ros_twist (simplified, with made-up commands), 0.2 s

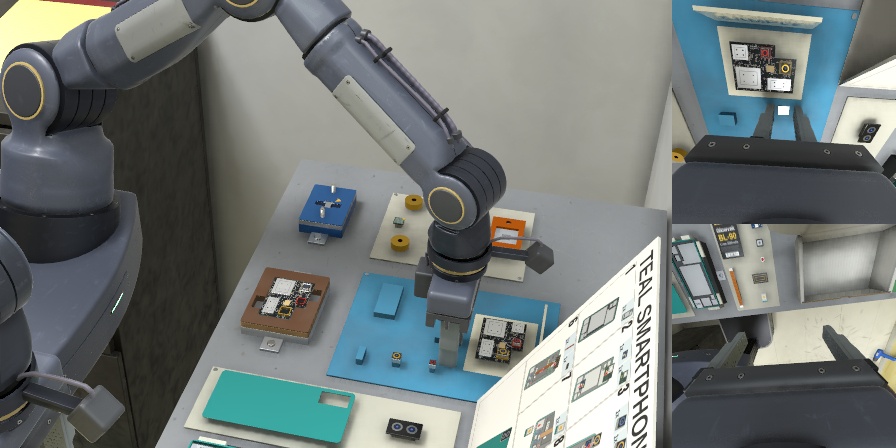R 348 -394 229, 0 0 -100, 0 -100 0, 110. L 585 98 13, 0 0 -100, 1 -100 0, 27. Base. Camera 711 -809 879, -22 76 -60, 96 28 0

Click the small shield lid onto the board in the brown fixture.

right_twist: {linear: {x: 0.000, y: 0.000, z: 0.000}, angular: {x: 0.00, y: 0.00, z: 0.00}}
right_gripper: {position: 0.110}
left_twist: {linear: {x: 0.003, y: -0.001, z: -0.003}, angular: {x: 0.00, y: 0.00, z: 0.00}}
left_gripper: {position: 0.027}
cmd_vel: {linear: {x: 0.000, y: 0.000}, angular: {z: 0.00}}
